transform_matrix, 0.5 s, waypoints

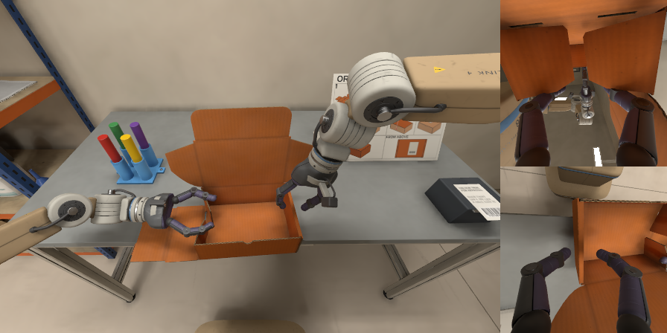R 389 -109 882, 0 21 -98, -4 98 21, 40, tips 0 -28 146, 0 28 147. L 383 102 864, 3 -99 -11, 100 3 4, 59, tips 0 39 146, 0 -37 146. Base. Head 0 45. Camera 109 1 1298, 71 0 -71, 0 -100 0
right matrix: -0.999 -0.036 0.000 0.389 -0.035 0.977 0.209 -0.109 -0.008 0.209 -0.978 0.882; gripper: 0.040; thumb: 0.000 -0.028 0.146; index: 0.000 0.028 0.147
left matrix: 0.039 0.999 0.032 0.383 0.108 0.027 -0.994 0.102 -0.993 0.042 -0.107 0.864; gripper: 0.059; thumb: 0.000 0.039 0.146; index: 0.000 -0.037 0.146
base: 0.000 0.000 0.000
head: -0.001 0.784

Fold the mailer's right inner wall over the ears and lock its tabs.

right matrix: -0.999 -0.024 -0.023 0.389 -0.033 0.737 0.675 -0.087 0.001 0.676 -0.737 0.906
left matrix: 0.039 0.999 0.033 0.383 0.110 0.029 -0.994 0.102 -0.993 0.042 -0.108 0.859; gripper: 0.062; thumb: 0.000 0.040 0.146; index: 0.000 -0.038 0.147
base: 0.000 0.001 0.000
head: 0.010 0.786
